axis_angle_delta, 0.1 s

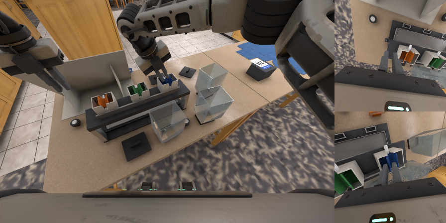R 499 13 998, 18 -36 -91, 40 -82 40, 12. L 380 330 1052, 0 -1 -100, 44 -90 1, 12. Base. Head 0 54. Camera 113 0 1291, 58 0 -81, 0 -100 0

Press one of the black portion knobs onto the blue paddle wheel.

right position: -0.6 -1.8 1.8; rotation: 0.89 0.45 0.00 2.2
left position: 0.0 0.0 0.0
base: 0.0 0.0 0.0
